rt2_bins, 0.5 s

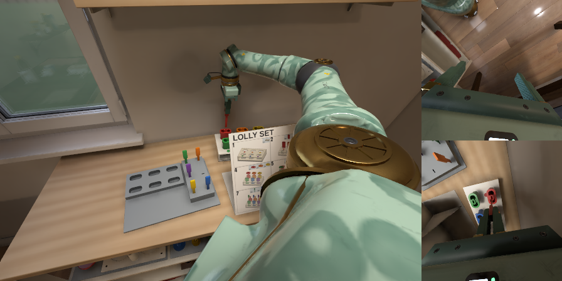R 410 -616 1017, 0 0 -100, 68 -73 0, 7. L 323 430 799, 0 0 -100, 0 100 0, 110. Base. Head -54 43. Camera 102 -67 1415, 43 -60 -68, -81 -58 0

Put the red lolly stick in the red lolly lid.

0 128 128 116 128 128 126 255 128 128 128 128 128 128 0 128 128 128 128 128
